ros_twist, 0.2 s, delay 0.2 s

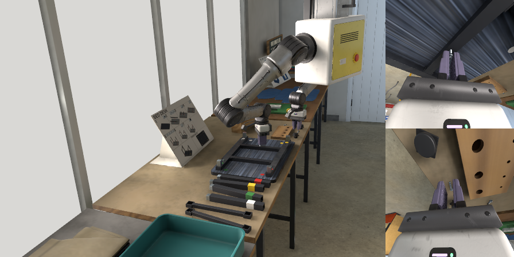R 287 -174 42, 0 0 -100, 96 26 0, 16. L 264 171 58, 0 0 -100, 81 -58 0, 7. Base. Camera -881 1548 754, 74 -59 -32, -64 -76 -8

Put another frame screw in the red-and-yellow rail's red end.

right_twist: {linear: {x: 0.001, y: -0.001, z: -0.030}, angular: {x: 0.00, y: 0.00, z: 0.00}}
right_gripper: {position: 0.016}
left_twist: {linear: {x: 0.002, y: -0.001, z: -0.011}, angular: {x: 0.00, y: 0.00, z: 0.00}}
left_gripper: {position: 0.000}
cmd_vel: {linear: {x: 0.000, y: 0.000}, angular: {z: 0.00}}
